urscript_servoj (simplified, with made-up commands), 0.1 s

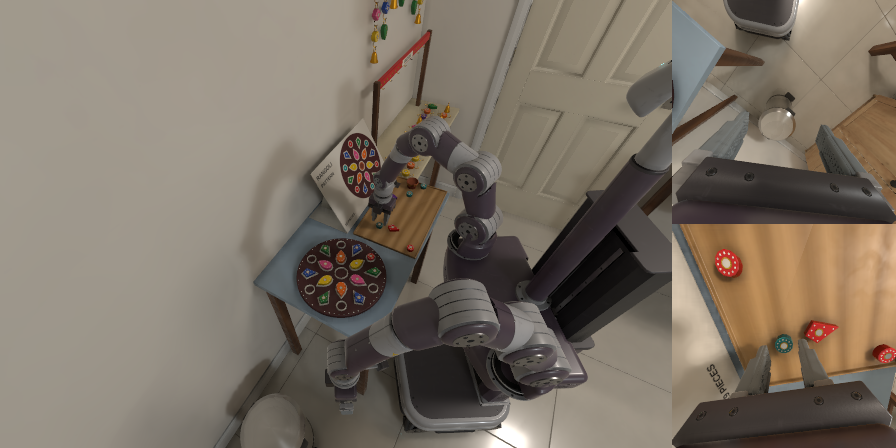R joints 47 19 43 94 1 23 -105, 300 -446 50, 1 0 -100, -84 54 -1, 40. L joints 1 33 7 103 0 38 -1, 466 195 134, 0 0 -100, 0 100 0, 94. Torso joints 653. Base. Camera 455 405 1030, 2 -65 -76, -100 2 -5
right: servoj([0.8229, 0.3321, 0.7567, 1.6436, 0.0114, 0.3984, -1.8366])
right: rq_move(147)
left: servoj([0.0154, 0.5687, 0.1147, 1.8013, -0.0010, 0.6576, -0.0146])
left: rq_move(0)
set_torso([0.653])
set_base([0.000, 0.000, 0.0000])

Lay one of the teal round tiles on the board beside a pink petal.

right: servoj([0.8189, 0.3653, 0.7687, 1.6256, 0.0126, 0.3726, -1.8263])
set_base([0.000, 0.000, 0.0006])
